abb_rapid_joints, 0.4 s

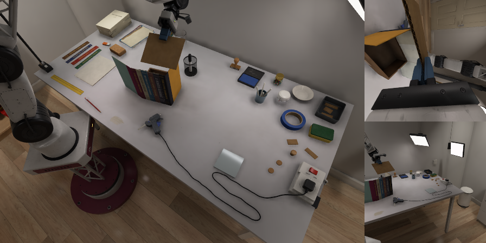R joints -26 18 12 96 -31 107 -118, 703 225 338, -45 -75 -48, -25 -41 88, 3. Camera 710 -614 903, 1 54 -84, 99 -15 -8
MoveAbsJ [-25.6,18.3,12.1,96.1,-30.6,107.4,-117.6], vmax, fine, tool0;
g_MoveTo 3.1;

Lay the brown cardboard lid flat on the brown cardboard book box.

MoveAbsJ [-31.9,18.4,13.2,97.1,-26.2,109.1,-112.6], vmax, fine, tool0;
g_MoveTo 0.0;
